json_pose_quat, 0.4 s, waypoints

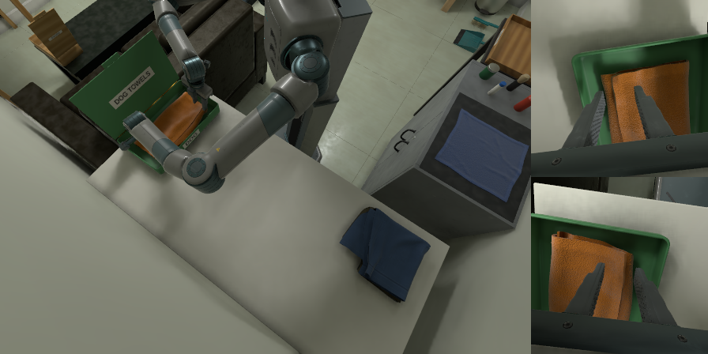R 445 -55 79, 10 -12 -99, -63 76 -15, 46. L 672 137 79, 10 -12 -99, 63 -76 15, 46. Base. Camera 366 726 1112, -11 -32 -94, -97 26 3
{"right": {"position": [0.445, -0.055, 0.079], "rotation": [0.026, -0.339, 0.938, -0.073], "gripper": 0.046}, "left": {"position": [0.672, 0.137, 0.079], "rotation": [0.072, 0.937, 0.340, 0.025], "gripper": 0.046}, "base": [0.000, 0.000, 0.000]}

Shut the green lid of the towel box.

{"right": {"position": [0.445, -0.087, 0.192], "rotation": [0.015, -0.340, 0.940, -0.033]}, "left": {"position": [0.699, 0.137, 0.189], "rotation": [0.034, 0.941, 0.337, 0.013]}}
